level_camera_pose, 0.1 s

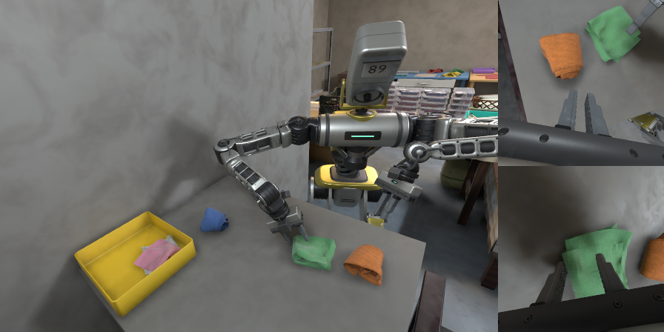R 116 610 620, 44 89 -4, 88 -45 -16, 46. L 369 507 601, -43 88 -19, -40 0 92, 14. Base. Camera 637, -4 45 89, 100 8 0
R529652405544589496588455484046 L592627400457588481460500592014 B500500500

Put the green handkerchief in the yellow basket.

R529652405536593499592465483046
